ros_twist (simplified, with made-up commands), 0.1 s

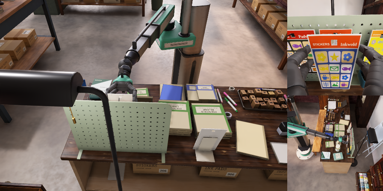R 534 889 250, 24 96 -11, 97 -24 1, 102, tips 18 -61 147, 18 58 147, -18 58 146, -18 -61 146. Camera 580 1567 888, -16 -73 -67, -98 22 0

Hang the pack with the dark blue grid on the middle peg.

twist: {linear: {x: 0.002, y: -0.004, z: -0.007}, angular: {x: 0.00, y: 0.00, z: 0.00}}
gripper: {position: 0.101}
thumb: {thumb_x: 0.000, thumb_y: 0.000, thumb_z: 0.000}
index: {index_x: 0.000, index_y: 0.000, index_z: 0.000}
middle: {middle_x: 0.000, middle_y: 0.000, middle_z: 0.000}
ring: {ring_x: 0.000, ring_y: 0.000, ring_z: 0.000}
